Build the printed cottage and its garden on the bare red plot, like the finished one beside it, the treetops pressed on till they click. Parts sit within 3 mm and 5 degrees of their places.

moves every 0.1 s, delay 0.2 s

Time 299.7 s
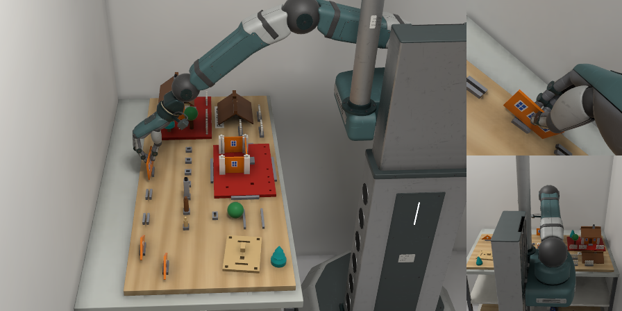C536 R440757607500600496400500496000t515539625i524555625m507553626e543657622

R545471505
R556487506500500499500
R560496507
R561500507
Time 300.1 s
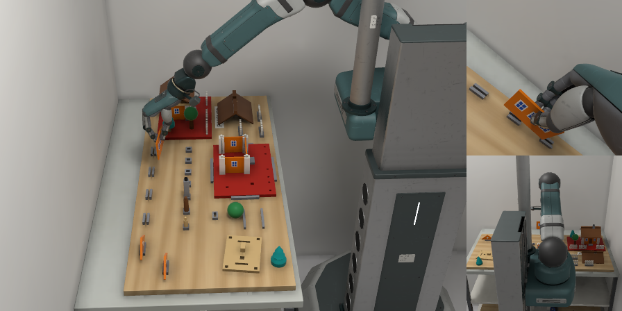C536 R448741608500600495400499496000t515539625i523555625m507553626e552639623

R561500507
R562500507
R558501507
R537501504
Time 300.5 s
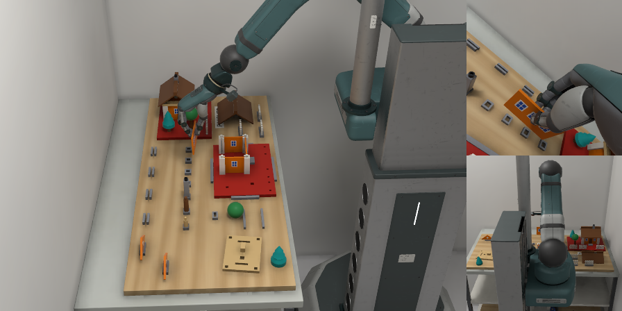C536 R475739611500600496400499496000t515539625i523555625m507553626e565624624

R515501502
R501501500
R499501500500500499500
R500499497
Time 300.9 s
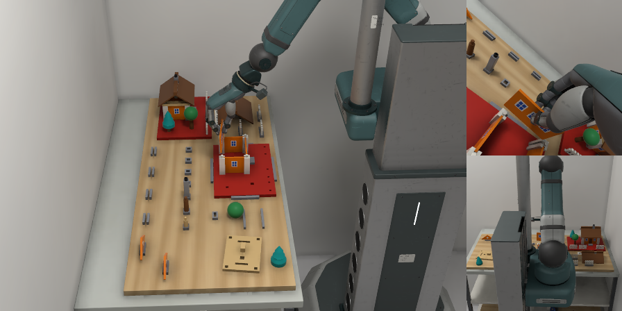C536 R491739613500600496400500496000t515539625i523555625m507553626e573617625

R501497484501495502500
R502496472501491504500
R502497477501493503500
hold
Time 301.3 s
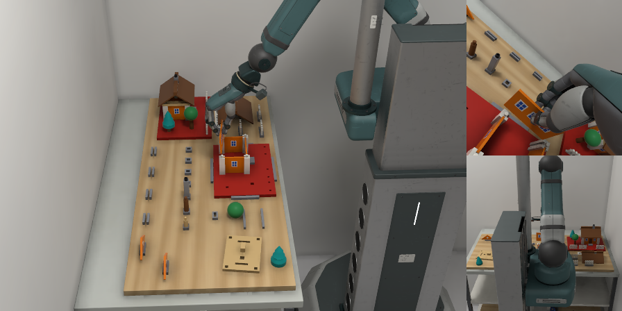C536 R491739611500600496400499494000t515539625i523555625m507553626e573617624

hold
hold
hold
R501500499
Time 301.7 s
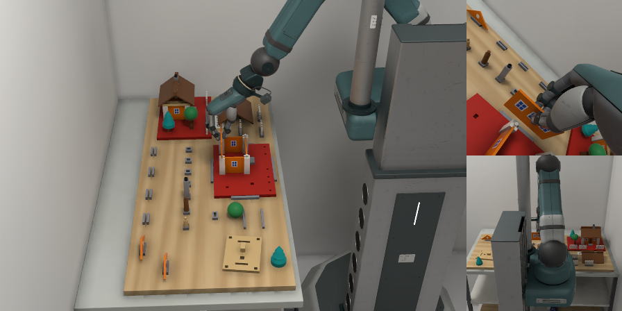C536 R491738605497600497401497488000t515539625i523555625m507553626e574617622

hold
R501500499
hold
hold
R500500500500500501500
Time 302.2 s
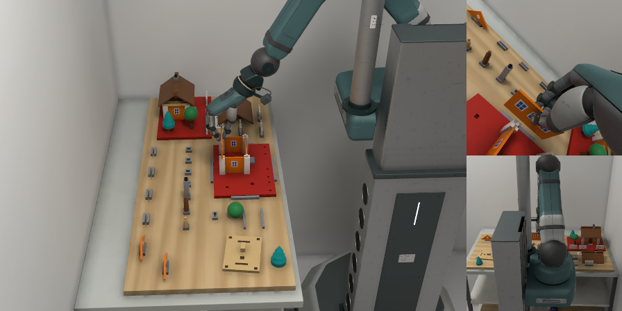C536 R491738605497600497401497488000t515539625i523555625m507553626e574617622

hold
B504500500
B516500501
B529500501
